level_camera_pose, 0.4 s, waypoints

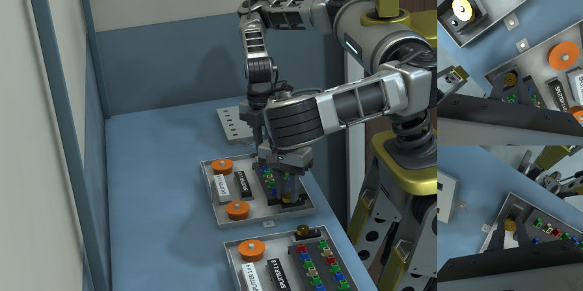R 34 853 1628, 0 100 0, 77 0 -64, 23. L 71 852 1391, 0 100 1, -83 0 56, 23. Base. Camera 897, -4 46 89, 100 10 0
R508713657500600500577500436023 L518713598500600501417500556023 B500500500

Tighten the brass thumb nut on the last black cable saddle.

R508713657500600500493500400017 L518713597500600501498499600017
